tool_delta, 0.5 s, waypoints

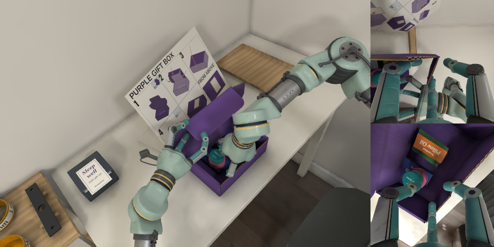R 54 715 433, -16 97 18, 66 24 -71, 53, tips 0 -34 147, 30 17 147, -30 17 147. L -57 583 454, 46 0 89, -43 -87 22, 52, tips 0 35 147, 31 -14 147, -28 -18 147. Base. Camera 798, -10 76 64, 99 13 0

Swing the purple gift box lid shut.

R500500500500501500490t500506500i496498500m504498500 L503506497500500492490t500493500i494499501m504504500 B500500500
